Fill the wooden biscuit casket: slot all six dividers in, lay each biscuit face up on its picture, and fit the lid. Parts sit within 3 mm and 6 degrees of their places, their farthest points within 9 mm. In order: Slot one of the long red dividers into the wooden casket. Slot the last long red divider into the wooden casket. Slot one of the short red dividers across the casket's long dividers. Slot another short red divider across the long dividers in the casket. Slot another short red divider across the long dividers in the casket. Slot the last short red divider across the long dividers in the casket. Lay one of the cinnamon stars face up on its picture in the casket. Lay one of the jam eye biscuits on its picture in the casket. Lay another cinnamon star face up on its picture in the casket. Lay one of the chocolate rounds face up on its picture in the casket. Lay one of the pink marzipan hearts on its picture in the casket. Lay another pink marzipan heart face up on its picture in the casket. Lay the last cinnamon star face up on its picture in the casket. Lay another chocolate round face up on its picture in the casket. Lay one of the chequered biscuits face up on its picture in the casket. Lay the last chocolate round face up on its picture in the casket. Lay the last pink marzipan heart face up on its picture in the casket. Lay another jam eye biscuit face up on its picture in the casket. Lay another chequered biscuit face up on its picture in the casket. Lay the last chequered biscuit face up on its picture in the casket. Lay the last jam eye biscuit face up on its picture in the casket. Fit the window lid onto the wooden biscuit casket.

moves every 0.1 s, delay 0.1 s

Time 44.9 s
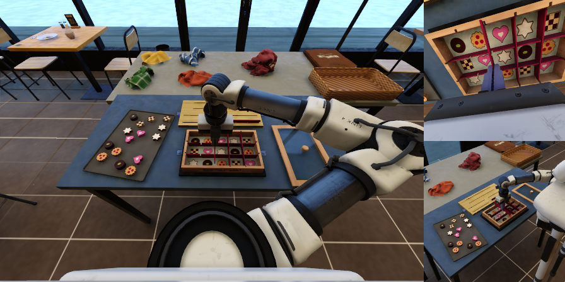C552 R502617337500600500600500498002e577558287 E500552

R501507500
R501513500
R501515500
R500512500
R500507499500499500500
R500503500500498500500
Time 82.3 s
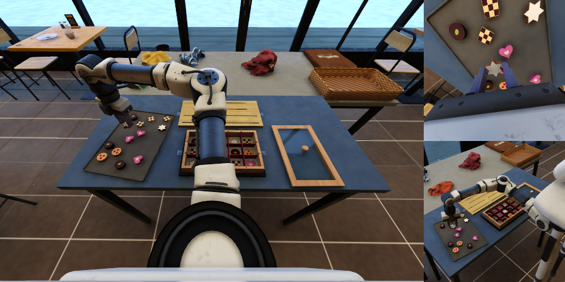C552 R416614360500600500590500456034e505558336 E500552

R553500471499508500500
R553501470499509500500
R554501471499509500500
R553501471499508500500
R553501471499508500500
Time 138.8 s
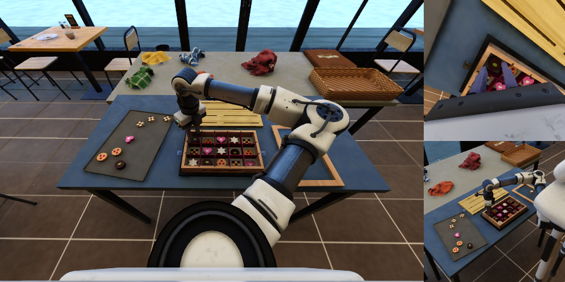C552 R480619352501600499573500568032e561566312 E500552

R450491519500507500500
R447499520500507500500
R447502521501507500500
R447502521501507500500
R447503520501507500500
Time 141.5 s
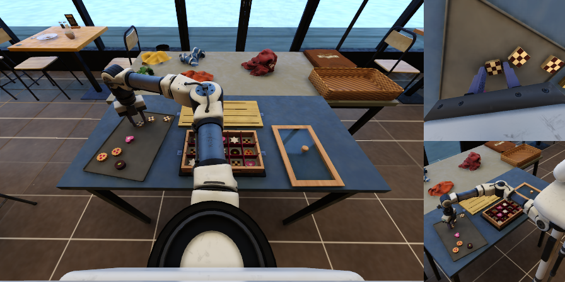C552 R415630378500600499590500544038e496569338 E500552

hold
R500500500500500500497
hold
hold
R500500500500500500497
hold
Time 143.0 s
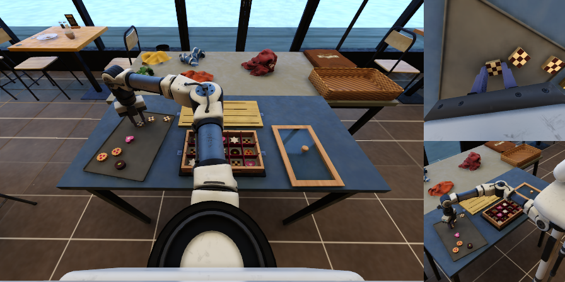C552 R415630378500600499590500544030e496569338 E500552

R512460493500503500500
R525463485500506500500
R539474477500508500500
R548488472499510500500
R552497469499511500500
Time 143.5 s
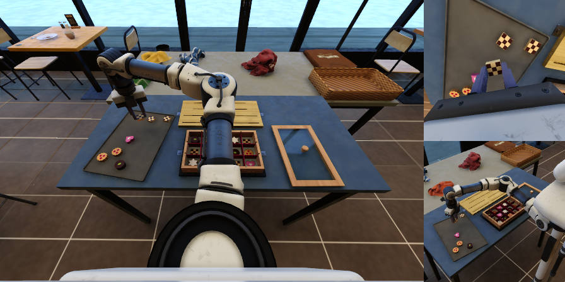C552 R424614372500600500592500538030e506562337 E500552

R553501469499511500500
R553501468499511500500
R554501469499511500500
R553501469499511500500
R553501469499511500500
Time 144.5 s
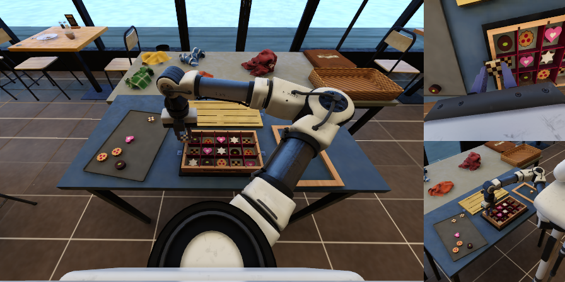C552 R475615341500600500600500502030e560558311 E500552

R511512493
R503509498
R501504500
hold
hold
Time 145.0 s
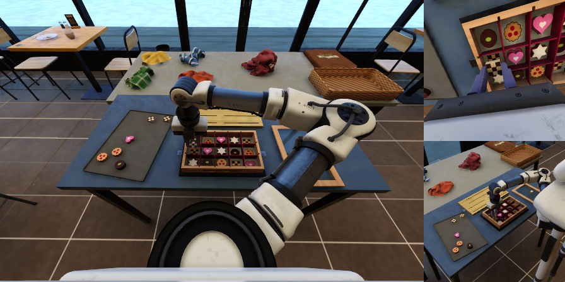C552 R482619337500600499600500497030e566560305 E500552

hold
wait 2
R500506500
R499513500
R499517500
R500516500
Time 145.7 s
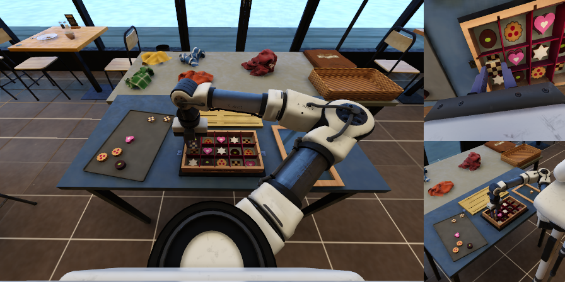C552 R482622337500600499600500497030e566561306 E500552

R500514500
R500511500
R500507500
hold
R500500500
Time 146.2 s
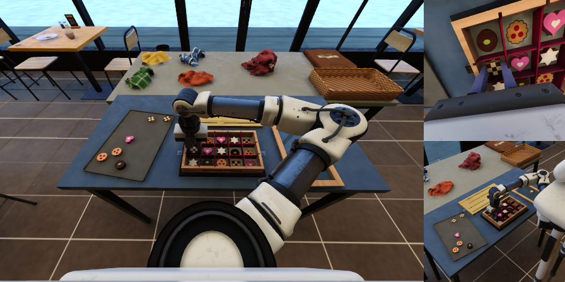C552 R482628337500600499600500497030e566564306 E500552

hold
hold
R500500500500500500503
hold
hold
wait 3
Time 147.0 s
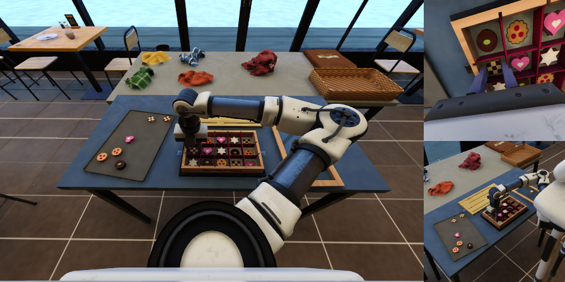C552 R482628337500600499600500497033e566564306 E500552

R500500500500500500497
hold
R500493500
R500481500
R491471498
R476469494500502500500
R459476491500503500513
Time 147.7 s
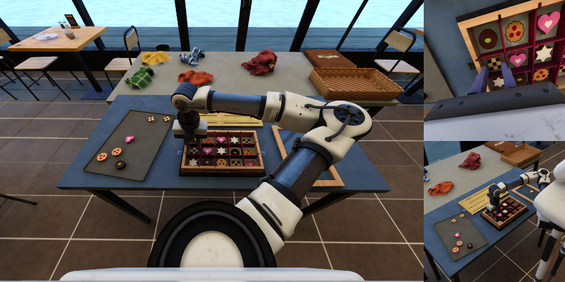C552 R481622337500600499600500497030e565561306 E500552

R450489489500504500500
R445498488500504500500
R444502488500504500500e451495533
R444502487500504500500e449496530
R444503487500504500500e447497527
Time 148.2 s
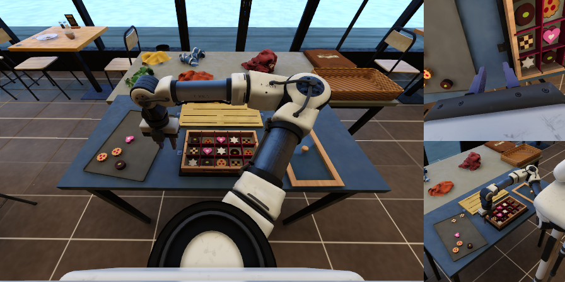C552 R457616332501600500600499491043e545554321 E500552

R444502487500504500500
R444503488500504501500
R445503488500504501500
R447505488500504501500
R453509489500504500500
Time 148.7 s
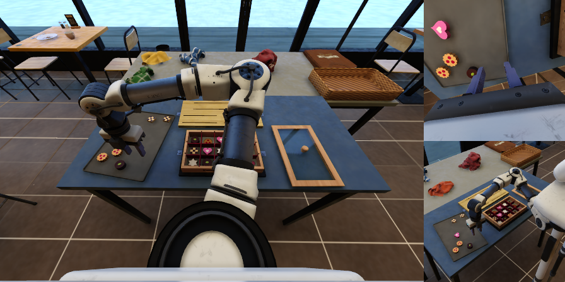C552 R426617326501600499599499483043e512552334 E500552

R463514492500503500500
R476516495
R489516498
R497511499
R500506500
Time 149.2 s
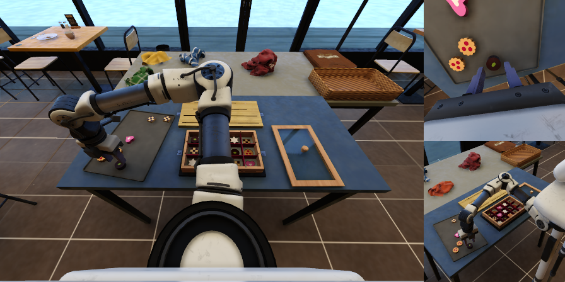C552 R412624323501600499598499480043e500555336 E500552

hold
hold
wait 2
R500505500500501500500
R499509500
R499511500500501500500
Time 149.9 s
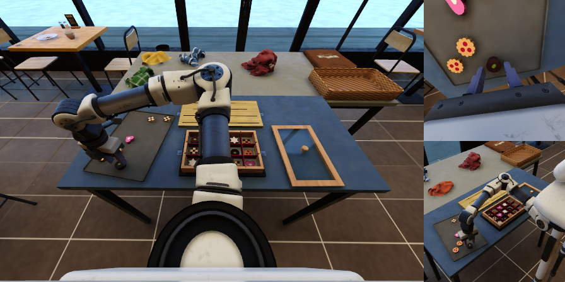C552 R412625323501600499598499479043e500556336 E500552

R500508500
hold
R500501500
hold
R500500500500500500497
R500500500500500500497
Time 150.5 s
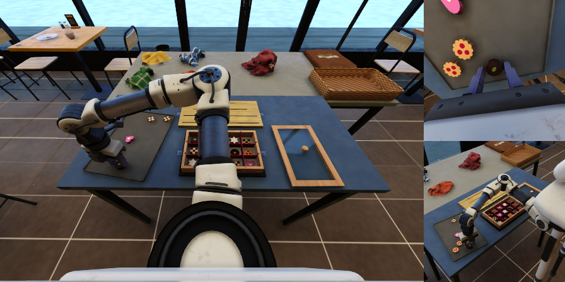C552 R412629323501600500598499478043e499557336 E500552

hold
R500500500500500500497
hold
R500500500500500500497
hold
R500500500500500500497
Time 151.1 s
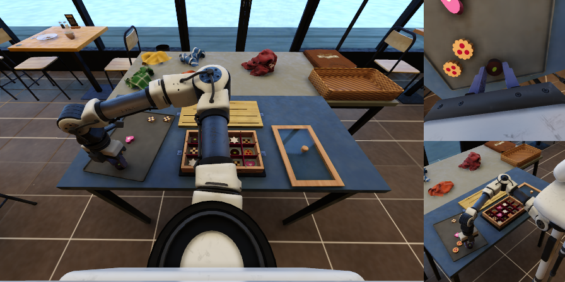C552 R412629323501600499598499478035e499557336 E500552

hold
R500500500500500500497
R500500500500500500497
R500500500500500500497
R500500500500500500497
R500500500500500500497
R500500500500500500497
R500497500500500500497
R500486500500500500497
R502473501500500500497
R516465503500503500497
R532465505500505500497e535484493
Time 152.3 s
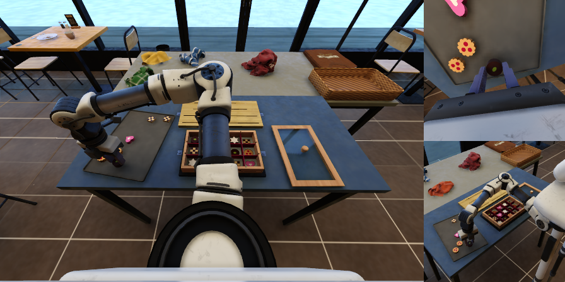C552 R412622323501600499598499478035e500555335 E500552

R547476506500507500497e550490491
R554489507500508500497
R558498508500509500497
R559499508500509500497
R559500507499509500497
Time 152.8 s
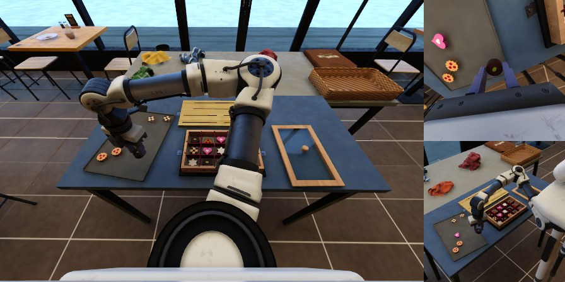C552 R437613326500600500594500465035e524549330 E500552

R559500508499509499497
R559500508500509499497e555506469
R559500508500509499500
R559500508500509500500
R559500508500509500500
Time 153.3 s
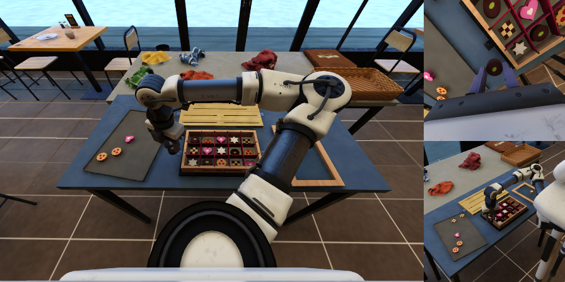C552 R470613330500600500586500450035e558551310 E500552

R559499508500509499500
R559499508500509499500
R559500508500509499500e534510454
R559500508500509500500
R559500508500509500500
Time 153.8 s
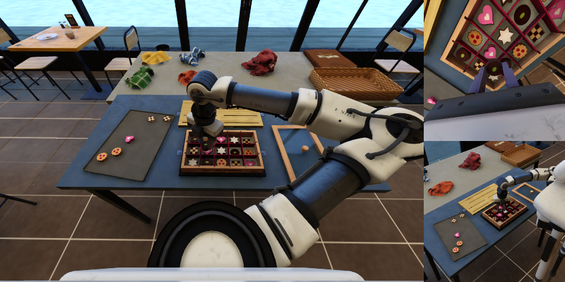C552 R497613333500600500578500438035e574554291 E500552

R558501508500509499500
R551504507500508499500
R542507506500506499500
R526510503500504499500
R512511502
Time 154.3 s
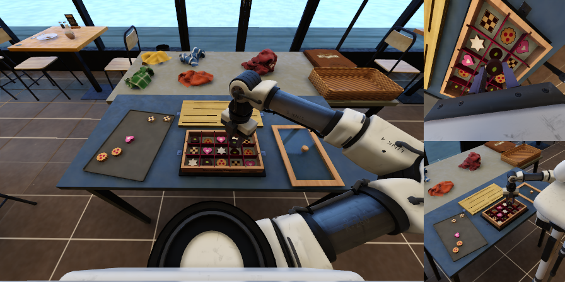C552 R522615336500600499570499428035e583559271 E500552

R502508500500501500497
R500503500500500500497
R500500500500500500497
R500500501500500500497
R500500500500500500497
R499500500500500500497
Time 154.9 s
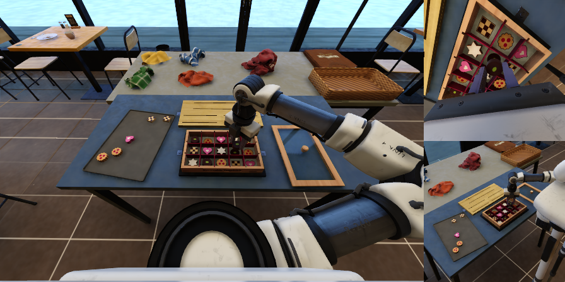C552 R524617336500600499569499427035e584560270 E500552

R500500500500500500497
R500500500500500500497
hold
hold
R499507500500500500497
R498515500500499500497e501509503
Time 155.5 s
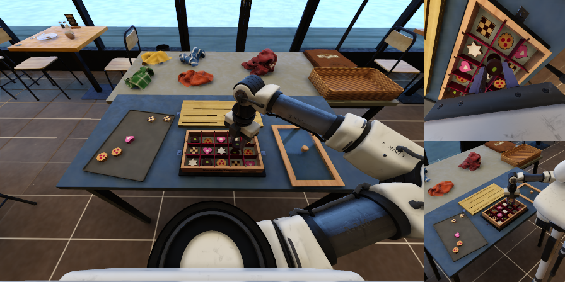C552 R524618336500600499569499427035e584560270 E500552

R498518499e502512502
R499515499
R500512499
R500511500
R500507500500500500497
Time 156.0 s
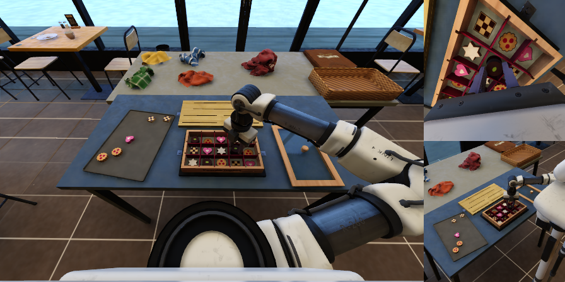C552 R523625336500600499569499428035e584564270 E500552

R500503500500500500497
R500500500500500500497
R500499500500500500497
R500500500500500500497
R500500500500500500503
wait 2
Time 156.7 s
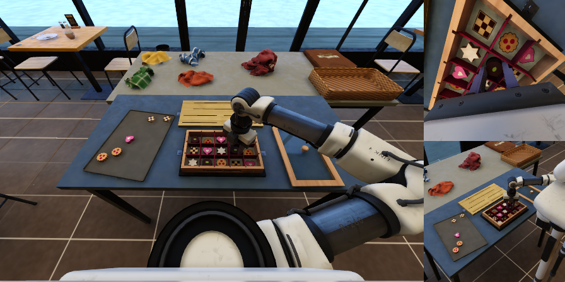C552 R523627336500600499569499428035e584565271 E500552

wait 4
R500500500500500500497
hold
R500492500
R499479500
R488471502500500500510
R469472505500499500506
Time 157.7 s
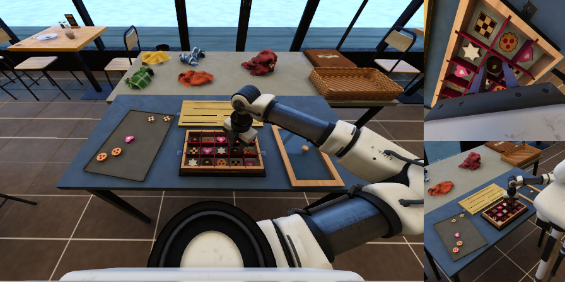C552 R523621336500600499569499428034e584562271 E500552

R451481508500498500500
R442492509500497500500
R440499509500497500500
R440502509500497501500e469497552
R440502509500497501500
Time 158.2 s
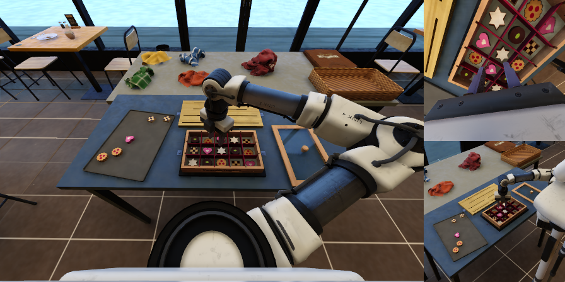C552 R500615340501600499572499430040e575556290 E500552

R440502509500497501500
R440501509500497500500
R440501509500497500500
R440502509500497500500
R441502509501497501500
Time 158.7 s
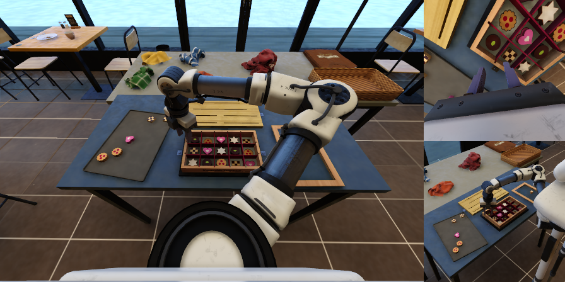C552 R470616345501600499575499434040e554554314 E500552

R441502509501497501500e449504531
R441502509500497501500
R440502509500497500500
R440501509501497500500
R441502509501497500500
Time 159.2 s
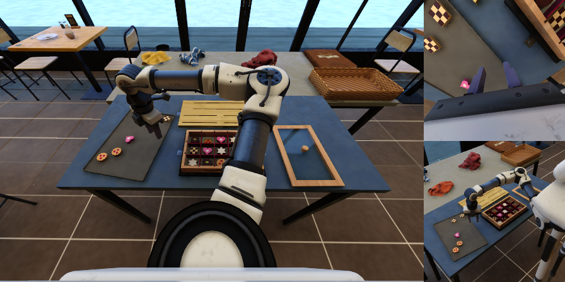C552 R440617350500600499579499438040e528555330 E500552

R442503509500497501500
R448507508500497501500
R457512507
R472515505501499500500
R486516503501499500500
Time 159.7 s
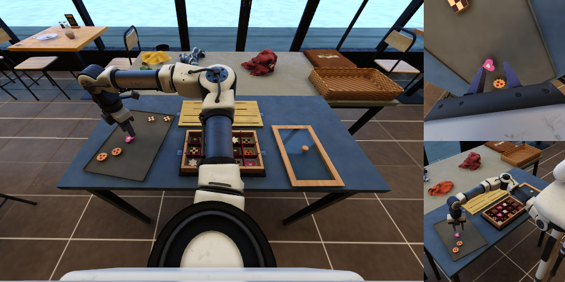C552 R413620354500600499581499442040e501558336 E500552

R496512501
R500506500
hold
hold
hold
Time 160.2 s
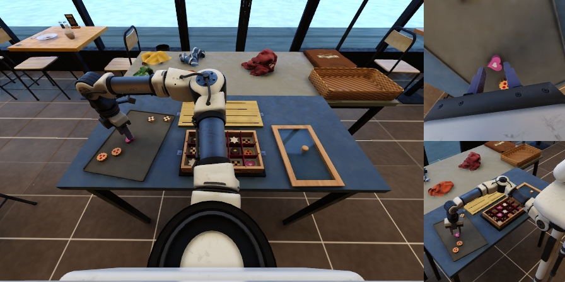C552 R410624355500600499582499443040e497560337 E500552

hold
R500506501
R500512501
R501513500
R501509500
R500504500
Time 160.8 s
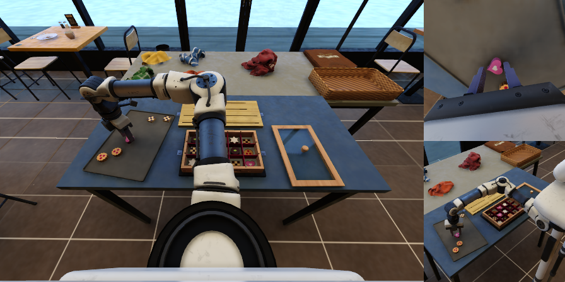C552 R410628355500600499582499443040e497562337 E500552

hold
hold
R500500500500500500497
R500500500500500500496
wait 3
R500500500500500500497
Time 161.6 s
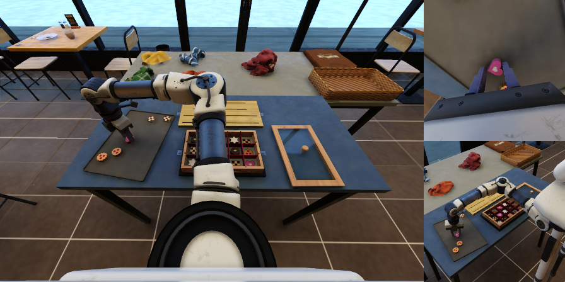C552 R410629355500600499582499443036e497562337 E500552

hold
R500500500500500500497
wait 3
R500500500500500500497
hold
hold
R500487500
R502474499500499500500
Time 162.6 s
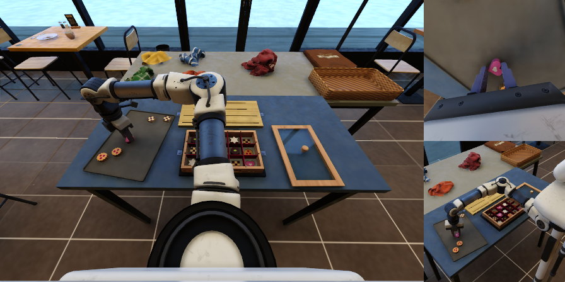C552 R410629355500600499582499443030e497562337 E500552

R513463497500494500500
R528464493500487500500e529486496
R542474490500480500500
R551488488500475500500
R556497487499473500500
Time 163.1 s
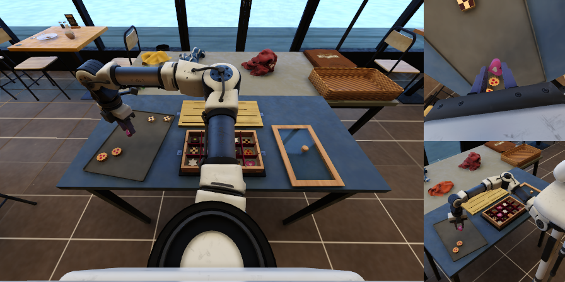C552 R422614352500600500592500460030e513555334 E500552

R556500486499473500500
R556500486499473500500
R556501486500472499500
R556500486500472499500e553511478
R556501486500473500500
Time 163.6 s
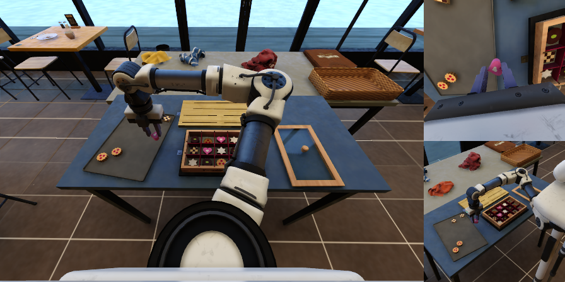C552 R447613345500600500600500502030e535557327 E500552

R557501487499473500500
R557500487500473499500
R556500486500473499500
R556500486500473500500
R556501487499473500500e541519456
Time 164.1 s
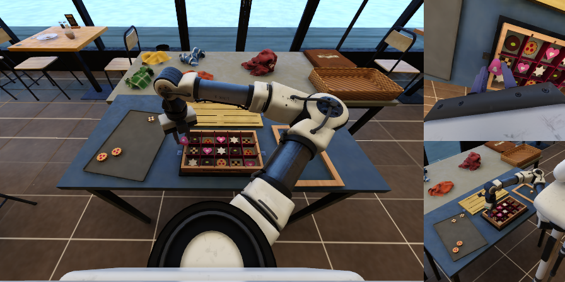C552 R475614338500600500588500548030e561563311 E500552

R556500487500472499500e538519453
R556500487500472499500e534509448
R556500486500472499500e531499442
R557500486500473499500e527501440
R557500487500473499500e522497438
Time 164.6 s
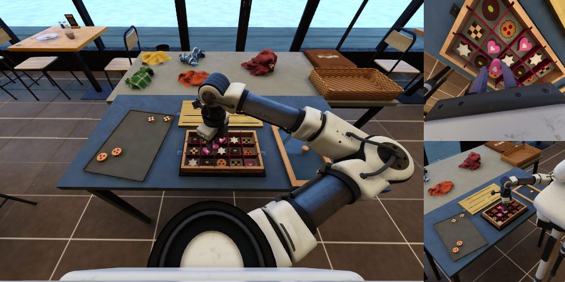C552 R504614330500600500556500583030e580569285 E500552

R556501487499473499500e517500441
R554502487499473499500e512498443
R548504489500476499500e507497450
R539507491500481499500e504501461
R524510494500488500500e501504477
